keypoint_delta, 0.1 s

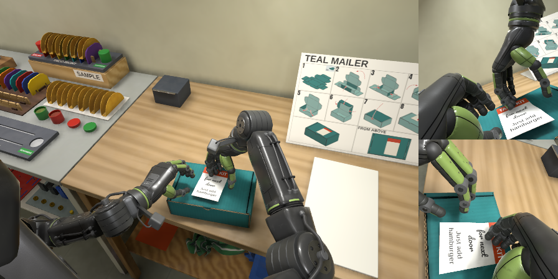R -12 645 511, -3 96 -28, -61 20 77, 63, tips 15 8 124, 21 86 125, 4 86 125, -12 87 122, -27 88 109. L -102 626 487, 52 75 40, -26 58 -77, 26, tips 15 -26 124, 21 -67 125, 4 -67 125, -13 -67 122, -28 -69 109. Base. Camera 1580, -5 69 72, 100 7 0

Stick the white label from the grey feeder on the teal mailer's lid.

R499510502505494491499500496t500500500m500503501r499509500 L490510527509502475512503485t500500500i500499500m500500500r500500500l500500501 B500500500
